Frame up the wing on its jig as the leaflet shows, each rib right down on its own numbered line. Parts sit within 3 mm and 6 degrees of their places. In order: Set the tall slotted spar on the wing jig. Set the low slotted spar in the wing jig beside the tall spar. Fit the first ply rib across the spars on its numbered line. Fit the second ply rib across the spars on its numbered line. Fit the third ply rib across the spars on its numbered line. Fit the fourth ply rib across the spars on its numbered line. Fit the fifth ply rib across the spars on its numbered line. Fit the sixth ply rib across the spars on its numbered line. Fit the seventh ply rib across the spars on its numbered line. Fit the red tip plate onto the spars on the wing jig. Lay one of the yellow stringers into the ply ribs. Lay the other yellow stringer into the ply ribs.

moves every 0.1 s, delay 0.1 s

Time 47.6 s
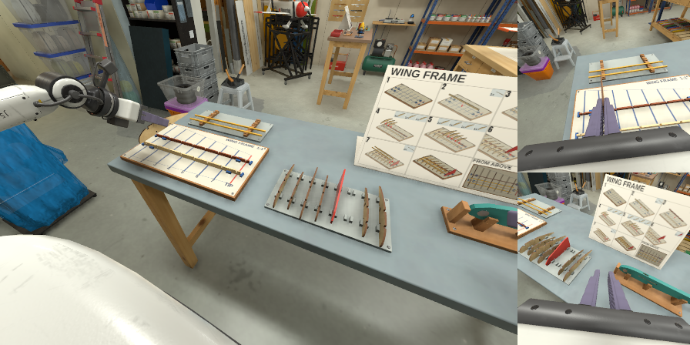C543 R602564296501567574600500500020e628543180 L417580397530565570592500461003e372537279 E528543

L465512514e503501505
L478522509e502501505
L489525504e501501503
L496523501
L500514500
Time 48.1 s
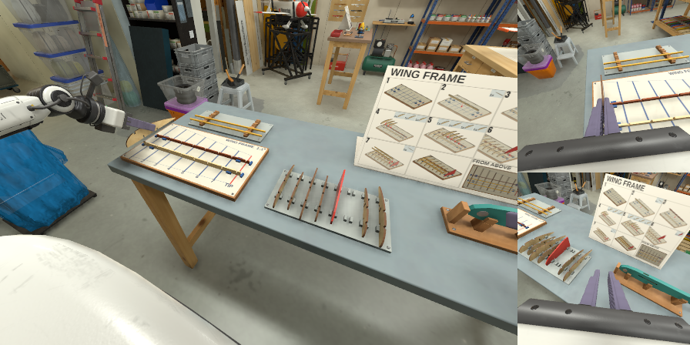C543 R602565296501567574600500500020e628543180 L403589402530565570592500461003e373538281 E528543

hold
hold
hold
L500501500
L500503500
L500506500
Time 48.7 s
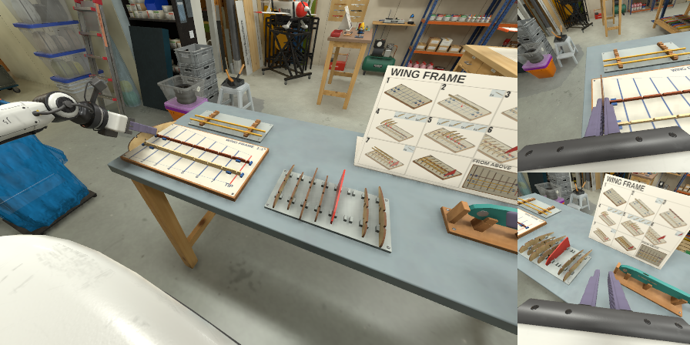C543 R602564296501567574600500500020e628543180 L403591402530565570592500461003e373538281 E528543

L500508500
L500508500
L500507500
L500507500
L500506500
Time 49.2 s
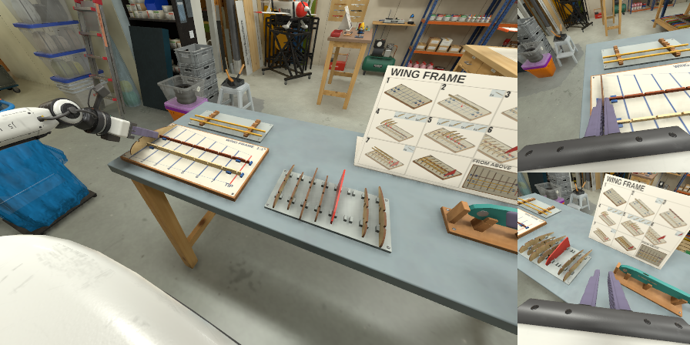C543 R602564296501567574600500500020e628543180 L403596402530565570592500461003e373538282 E528543

hold
hold
L500501500499500500515
hold
hold
hold
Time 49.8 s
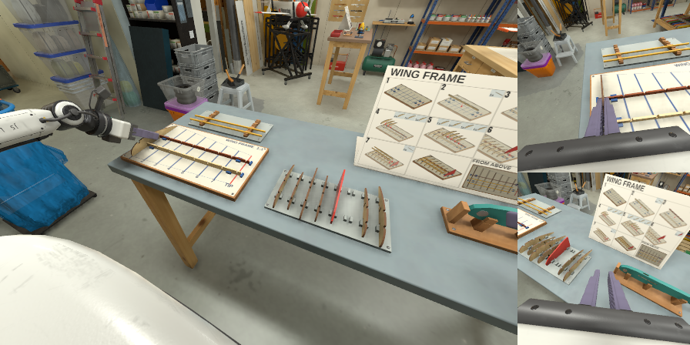C543 R602564296501567574600500500020e628543180 L403597402530565570592500461003e373538282 E528543

L500498500
L500486500
L503475499
L516473493
L531477488
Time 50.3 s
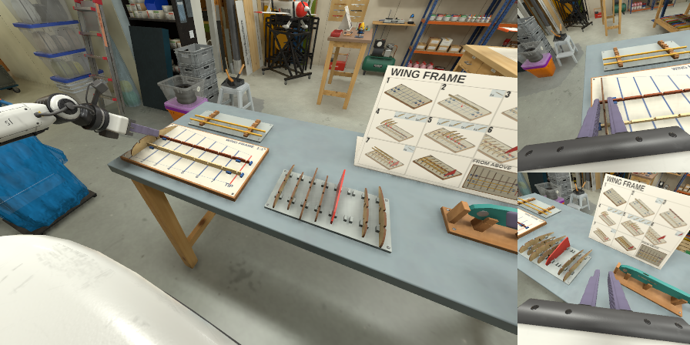C543 R602564296501567574600500500020e628543180 L403591402530565570592500461018e373538281 E528543

L542487484
L548496481e499501498
Re500499499 L551500480e501501501
L551499480e502500506
L551499480e504499510
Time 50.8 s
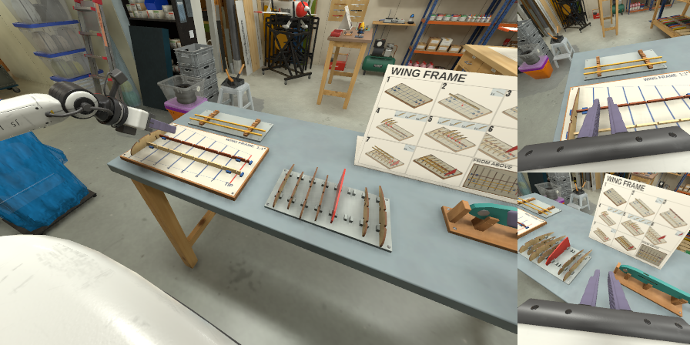C543 R602564296501567574600500500020e628543180 L426585393529565570592500461018e372537279 E528543

L550501479e506500514
L551500480
L551499480
L551499480
L550500480
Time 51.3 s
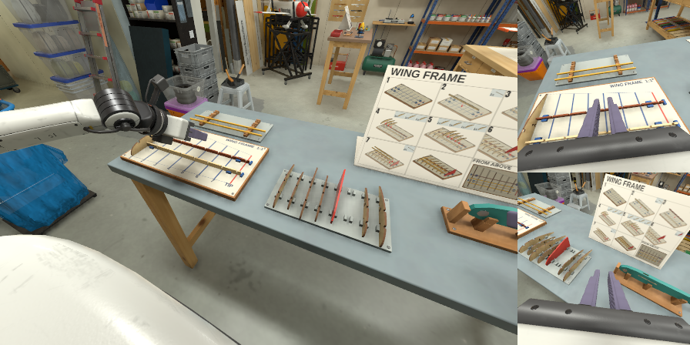C543 R602564296501567574600499500020e628543180 L455584383529565570592500461018e376537289 E528543

L550500479e523498533
Re500500500 L550500479e528496535
L550500478e533497536
L550499478e536498535
L549499477
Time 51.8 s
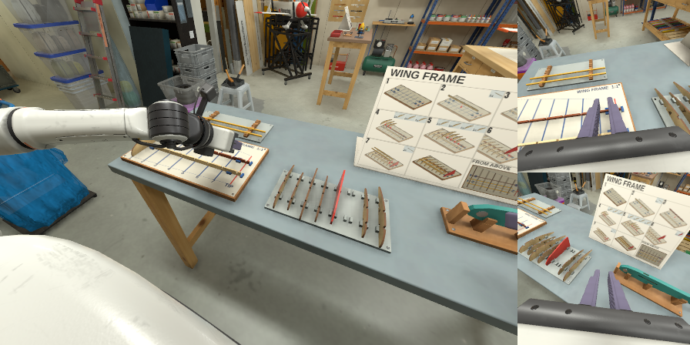C543 R602565296501567574600499500020e628544180 L483585371529565570592500461018e390537308 E528543

L548500475
L548500474
L548500474e554499525
L547500473e556497520
L546499471e558498515
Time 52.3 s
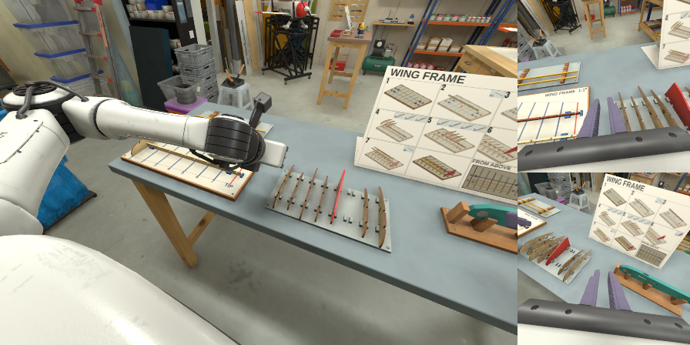C543 R602565296501567574600499500020e628544180 L510585358529565570592500461018e417537325 E528543

L544500472e556499510
L542501474
L530509481
L516515489
L506511496
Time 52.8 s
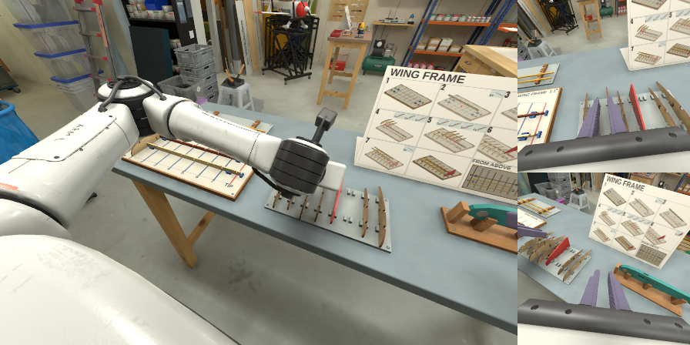C543 R602565296501567574600500500020e628544180 L533586345529565570592500462018e446537331 E528543

hold
hold
hold
L499510501500501500500
L500521501
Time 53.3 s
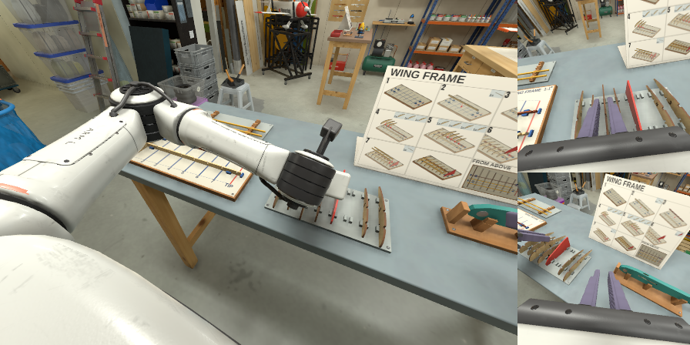C543 R602565296501567574600500500020e628543180 L535589344530565570592500461018e448539331 E528543

L500525500
L500521500
L500512500
hold
hold
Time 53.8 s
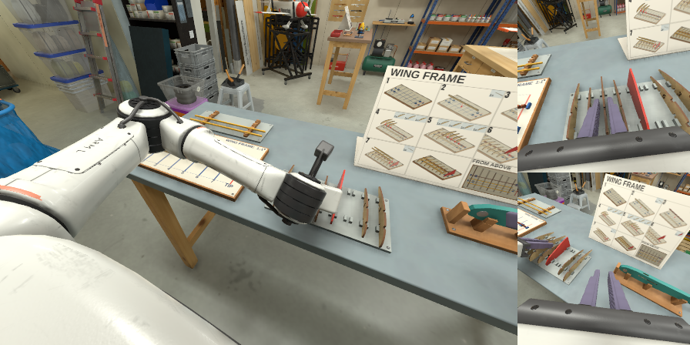C543 R602565296501567574600500500020e628543180 L535599344530565570592500461018e448545330 E528543

L500500500500500500481
L500500500
hold
hold
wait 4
L500487500
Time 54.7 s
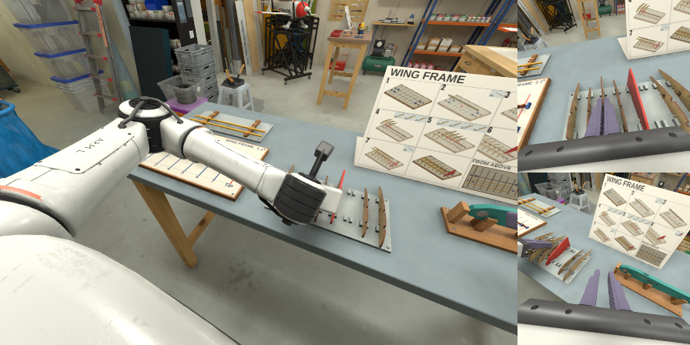C543 R602565296501567574600500500020e628543180 L535599344530565570592500461003e448545330 E528543

L497475502e497483501
L485473509
L471479518
L460488524
L455496527
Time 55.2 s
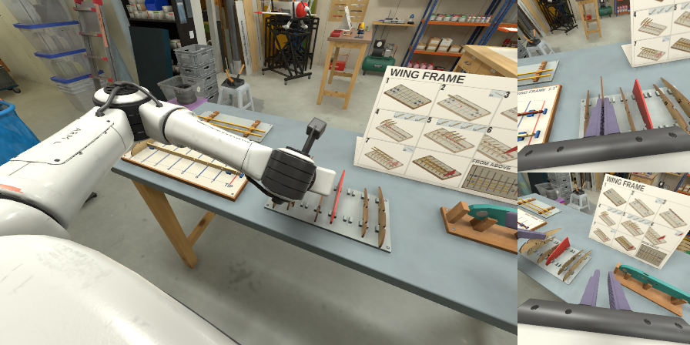C543 R602565296500567574600500500020e628543180 L528589348530565570592500461003e439538330 E528543

L454499528e442496487
L454500527e444496481
L453500526e446499477
L452500525e449500472
L452500525e453500470
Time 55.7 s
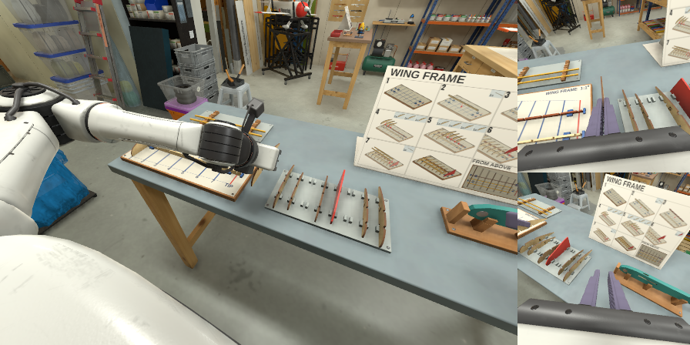C543 R602565296500567574600500500020e628543180 L505587361530565570592500460003e407537321 E528543

L452500524e457500467
L451499523
L450499521
L450500521
L450500521
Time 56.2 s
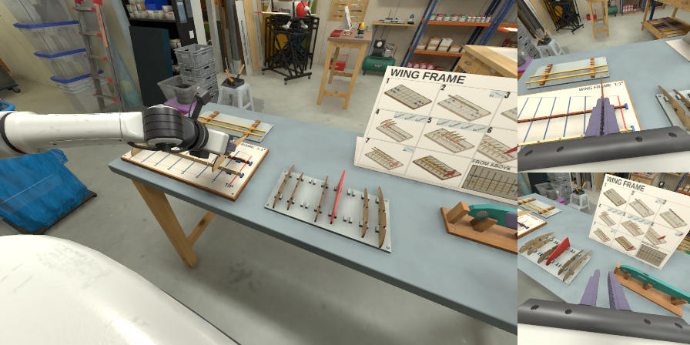C543 R602565296500567574600500500020e628543180 L475587375530565570592500460003e384537301 E528543

L450500520
L450500520
L450499520
L451500520e491502481
L450500520500499501500e494502485
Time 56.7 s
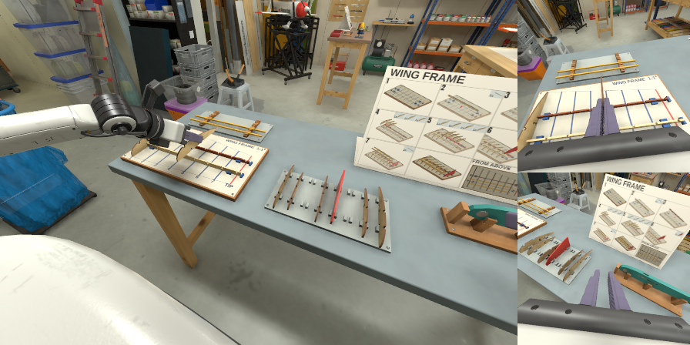C543 R602565296501567574600500500020e628543180 L449587384530565570592500460003e374537284 E528543

L450499520e496501489
L452500519e498500493
L456503518e500502496
L469509513
L483514507
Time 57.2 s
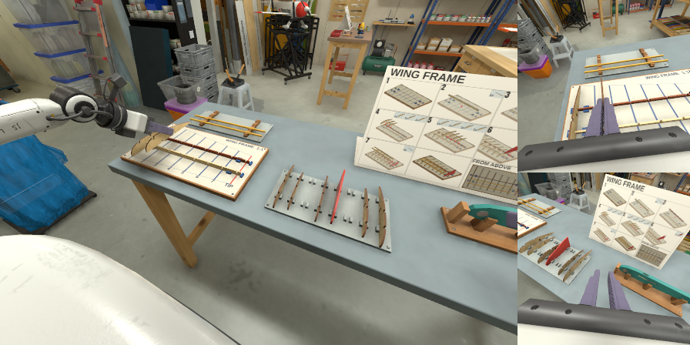C543 R602565296501567574600500500020e628543180 L419587396530565570592500461003e372538279 E528543

L493511502
hold
L500500500
hold
hold
L500502500
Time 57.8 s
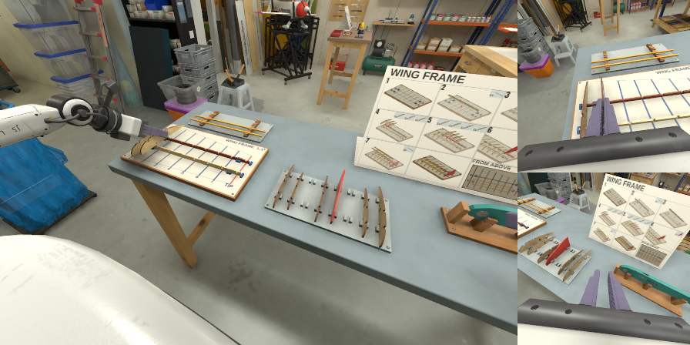C543 R602565296501567574600500500020e628543180 L415591397529565570592500461003e372538279 E528543

L500504500
L501506500
L501508500
L500508500
L499508500
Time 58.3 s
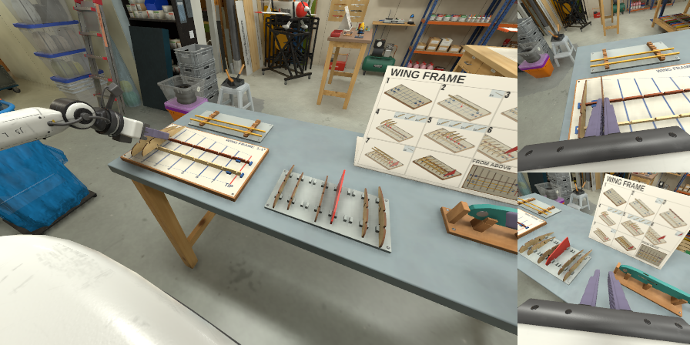C543 R602565296501567574600500500020e628543180 L415593397529565570592500461003e372538280 E528543

L500507500500501499500
L500506500
L500503500500500500500
L500501500
hold
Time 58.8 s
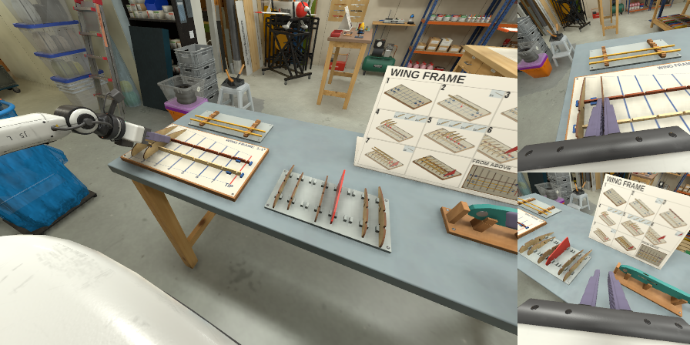C543 R602565296501567574600500500020e628543180 L415597398530565570592500461003e372538280 E528543

hold
L500501500500500500515
hold
hold
L500500500500500500500
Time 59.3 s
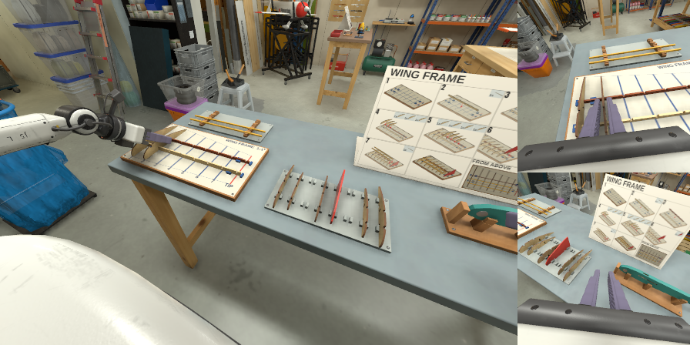C543 R602565296501567574600500500020e628543180 L415597397530565570592500461018e372538280 E528543

L500493500
L500481500
L503470499
L510462497
L522468491
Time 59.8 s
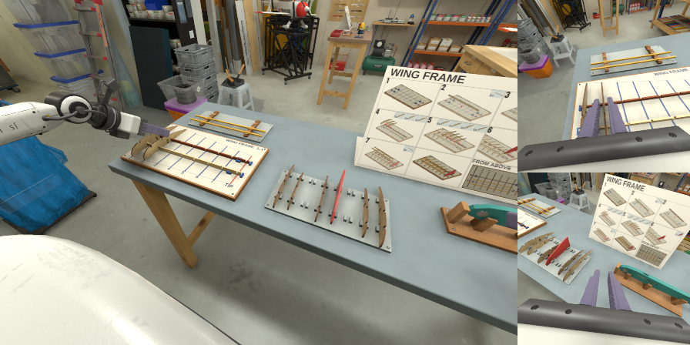C543 R602565296501567574600499500020e628544180 L416588397530565570592500461018e372538279 E528543

L536484485
L546496482
L549500481
L549501480
L549500480
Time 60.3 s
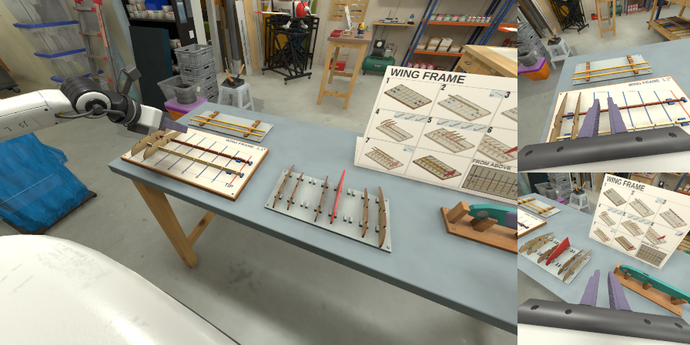C543 R602565296501567574600500500020e628543180 L438581388530565570592500461018e373537281 E528543

L549500481
L549500481
L549500480
L548500480
Re501500500 L548501480e524498533
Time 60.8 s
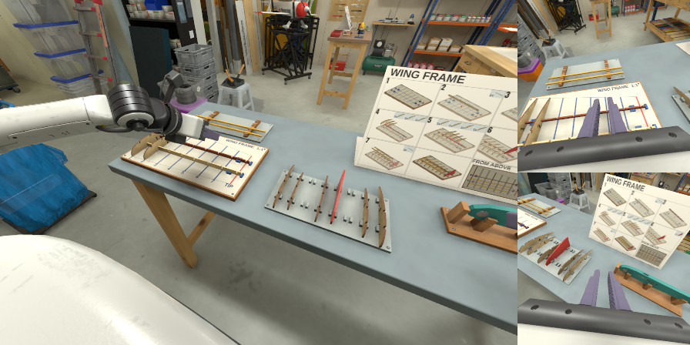C543 R602565296501567574600499500020e628543180 L466581378530565570592500461018e379537293 E528543

L548501480
L548499480
L547501479499500500500
L547500478
L548500478
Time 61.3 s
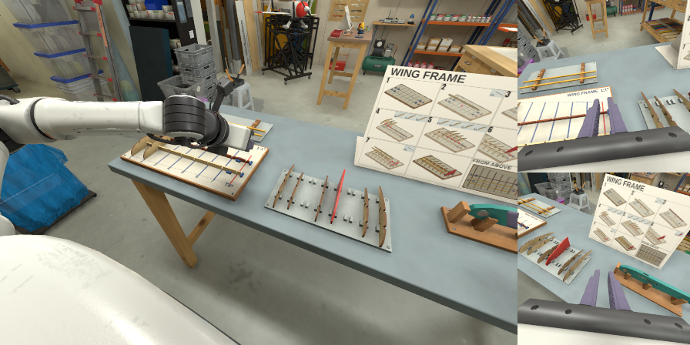C543 R602564296501567574600499500020e628543180 L492581367530566570592500461018e395536312 E528543

L548500477e551497528
L547500477e552496524
Re500501500 L546500477e554496519
L546501476e556497514
L546500476
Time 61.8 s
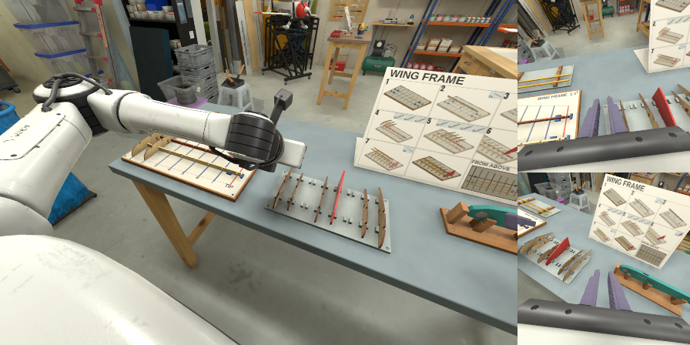C543 R602565296501567574600499500020e628543180 L516582356530566569592500461018e424535328 E528543

L546499476
L546500475
L547500475
L547500475e554497491
L546500475
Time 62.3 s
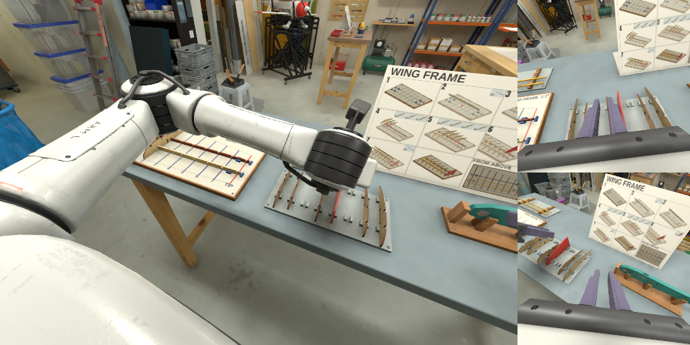C543 R602564296501567574600499500020e628543180 L545581342529566569592500461018e455535330 E528543

L545500476
L546500476
L544502477
L539506479
L528512485
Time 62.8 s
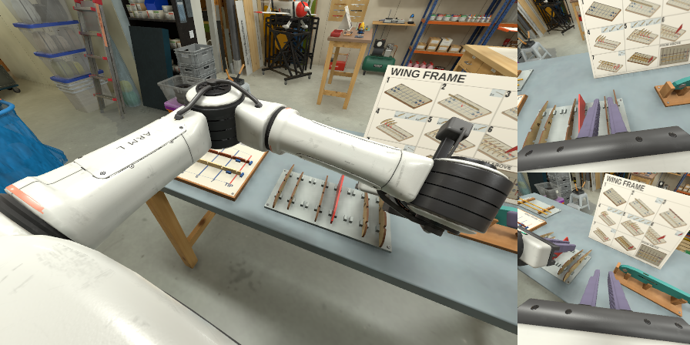C543 R602564296501567574600499499020e628543180 L568581330529566569592500461018e483535321 E528543

L514519492
L505517498
L501508500
hold
hold
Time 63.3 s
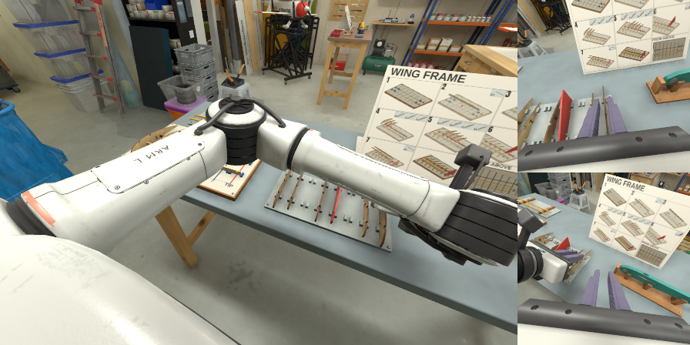C543 R602564296501567574600500500020e628543180 L576588326530566569592500461018e491539316 E528543

L500511500
L500521500
L501524500
L500521500
L500513500
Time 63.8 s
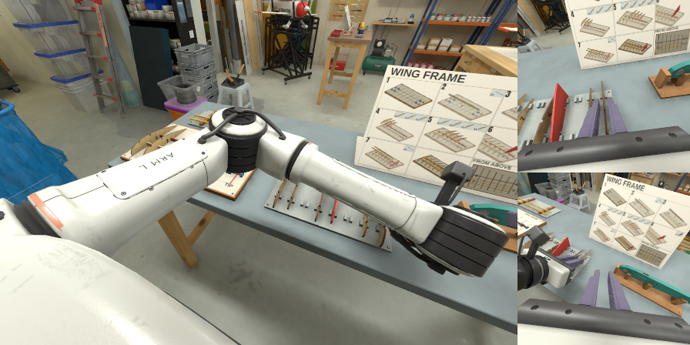C543 R602564296501567574600500500020e628543180 L576596326530566569592500461018e491542315 E528543

hold
hold
L500500500499501500482
hold
hold
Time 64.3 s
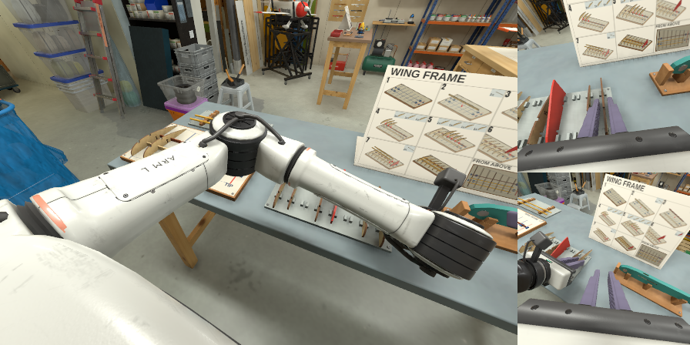C543 R602564296501567574600500500020e628543180 L576599326530566569592499460018e491544316 E528543

hold
hold
hold
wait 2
L500487500
L499473500
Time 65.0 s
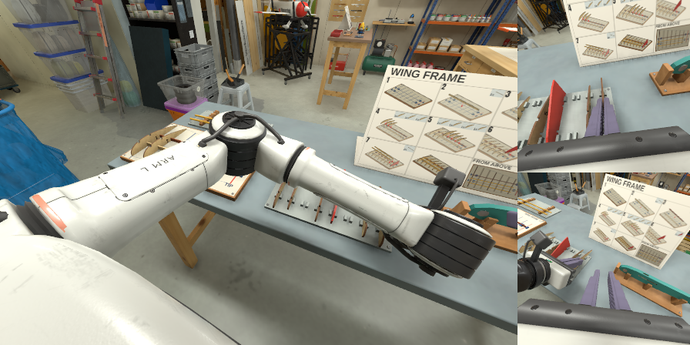C543 R602564296501567574600500500020e628543180 L576598326530566569592499460003e490544316 E528543

L496461501
L491457505
L475469514
L460487521
L453497525e455496523
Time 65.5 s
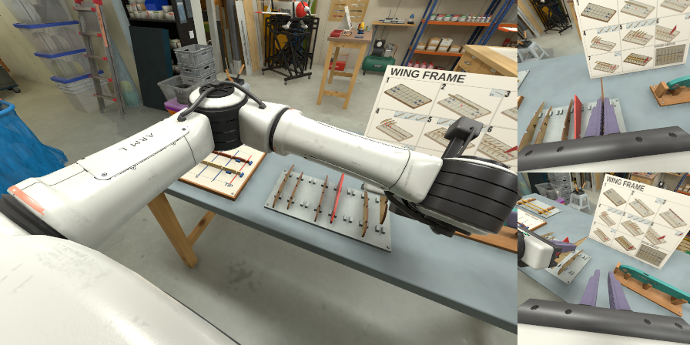C543 R602564296500567574600500500020e628543180 L568580330531566569591499460003e484535320 E528543

L451500526500499501500e452497520
L451502525e451499516
L452502525e449499512
L452500526e444500509
L452500525e444499504
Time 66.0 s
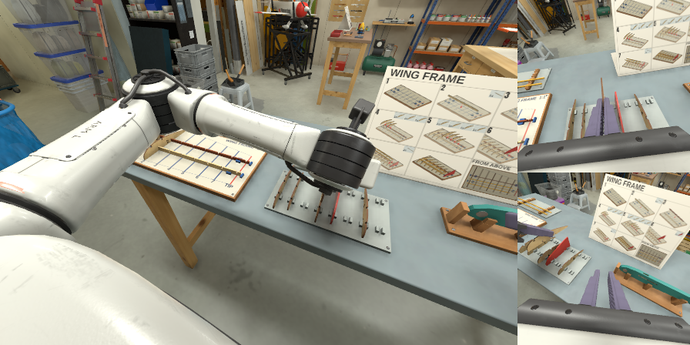C543 R602565296500567574600500500020e628543180 L541580344530566569592500460003e456534330 E528543

L452500525
L452501525
L452501525
L452500525
L452500524e443499479
